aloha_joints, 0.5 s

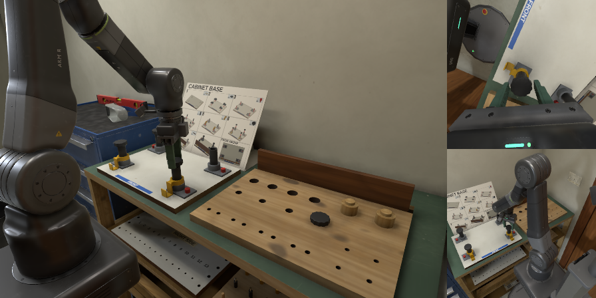R joints -14 22 112 0 46 -109, 405 18 118, 0 0 -100, 84 55 0, 52. Torso joints 493. Base. Camera -50 -575 443, 69 61 -37, 65 -76 -4
[-0.241, 0.392, 1.957, 0.002, 0.794, -1.909, 0.47, 0.493, 0.000, 0.000, 0.000]

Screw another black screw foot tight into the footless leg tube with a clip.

[-0.242, 0.390, 1.961, 0.000, 0.789, -2.872, 0.47, 0.493, 0.000, 0.000, 0.000]
